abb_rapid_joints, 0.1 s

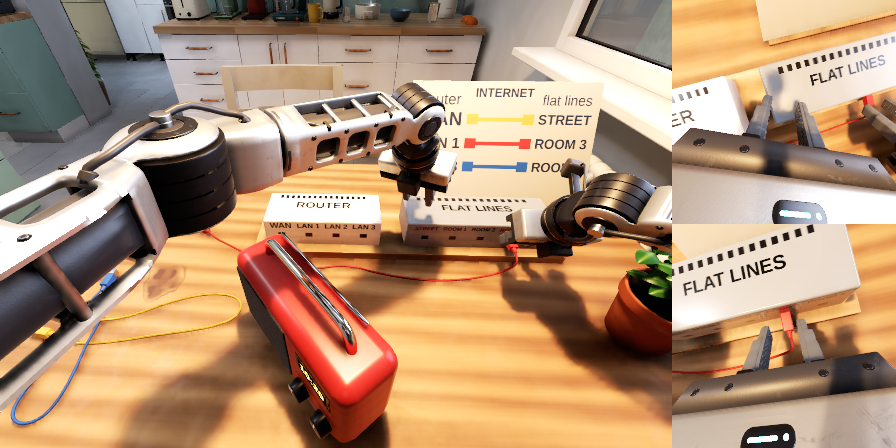R joints 85 58 -101 99 -124 51 -127, 564 -286 831, 58 2 -81, 4 -100 0, 34. L joints 87 -8 -92 45 77 -63 32, 613 -104 884, 40 -22 -89, -42 -91 4, 32. Torso joints 342. Base. Camera 123 7 1224, 76 7 -65, 9 -100 0
T_ROB_R: MoveAbsJ [84.7,57.5,-100.8,98.8,-124.1,50.5,-126.5], vmax, fine, tool0;
T_ROB_R: g_MoveTo 33.8;
T_ROB_L: MoveAbsJ [87.4,-7.9,-91.6,45.4,76.8,-62.7,32.0], vmax, fine, tool0;
T_ROB_L: g_MoveTo 31.9;
Set_torso [342.1];
Set_base [0.0,0.0,0.0];

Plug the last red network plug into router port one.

T_ROB_R: MoveAbsJ [87.0,50.9,-99.2,96.5,-120.1,58.0,-123.8], vmax, fine, tool0;
T_ROB_L: MoveAbsJ [88.7,-3.9,-90.9,48.1,76.5,-70.4,47.6], vmax, fine, tool0;
Set_base [-0.2,0.0,0.0];
